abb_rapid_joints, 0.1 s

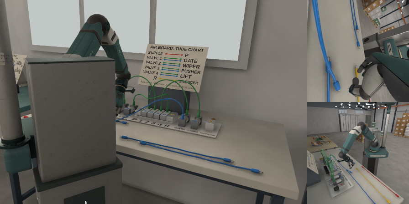R joints 51 40 102 76 142, 306 -293 55, 22 32 -92, -93 37 -10, 9, tips 18 30 106, 18 64 108, 6 43 74. Torso joints 648. Base. Camera -801 168 502, 80 -52 -29, -53 -84 4
MoveAbsJ [51.4,39.7,101.9,75.8,141.8], vmax, fine, tool0;
g_MoveTo 9.2;
Set_thumb [18.1,29.6,106.2];
Set_index [17.6,64.5,108.0];
Set_middle [6.4,43.1,73.8];
Set_torso [647.8];
Set_base [0.0,0.0,0.0];

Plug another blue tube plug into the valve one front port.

MoveAbsJ [50.4,45.3,97.7,79.1,144.6], vmax, fine, tool0;
g_MoveTo 9.4;
Set_thumb [18.1,29.7,106.2];
Set_index [17.5,64.7,107.6];
Set_middle [6.4,43.2,74.0];
Set_base [0.1,0.0,0.0];
